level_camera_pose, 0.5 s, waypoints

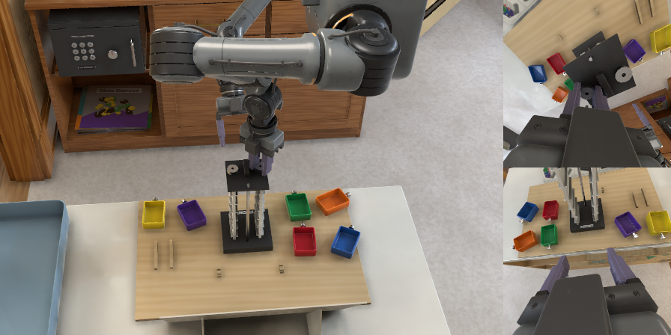R -21 1293 1359, 11 71 -70, -99 0 -16, 74. L 37 1187 1161, 0 100 0, -81 0 59, 25. Base. Camera 1449, 1 72 70, 100 -1 0
R495823590511571430401500484074 L509797540500600500419500559025 B500500500

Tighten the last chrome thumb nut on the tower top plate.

L509797540500600500486500599016
